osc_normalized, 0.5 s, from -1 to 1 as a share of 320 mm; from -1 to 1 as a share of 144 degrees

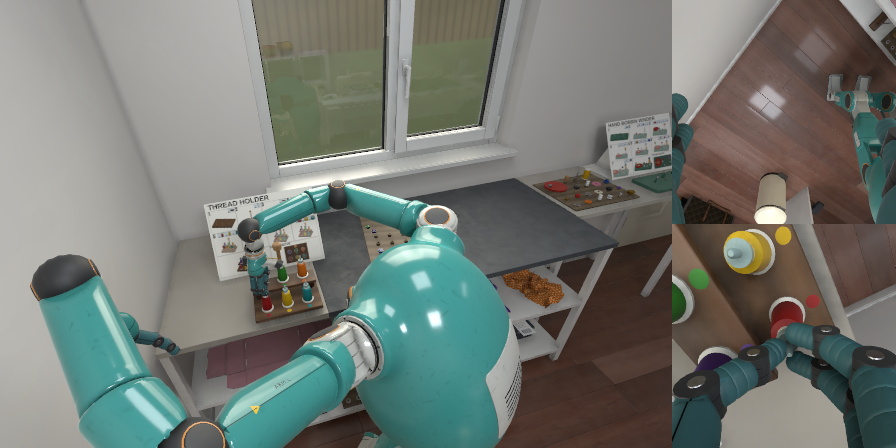R 510 51 110, 0 1 -100, -46 89 1, 0, tips 0 -6 145, 12 9 147, -12 9 147. L 316 484 357, 0 0 -100, 0 -100 0, 126, tips 0 75 145, 12 -74 147, -12 -74 147. Base. Camera -195 528 892, 52 -65 -56, -80 -60 -6

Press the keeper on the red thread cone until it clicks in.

[0.002, 0.000, -0.013, 0.000, 0.000, 0.000, 0.99, 0.000, 0.011, -0.010, 0.000, -0.010, -0.007, 0.000, -0.010, -0.004, 0.000, 0.000, 0.000, 0.000, 0.000, 0.000, -1.00, 0.000, 0.000, 0.000, 0.000, 0.000, 0.000, 0.000, 0.000, 0.000, 0.000, 0.000, 0.000]
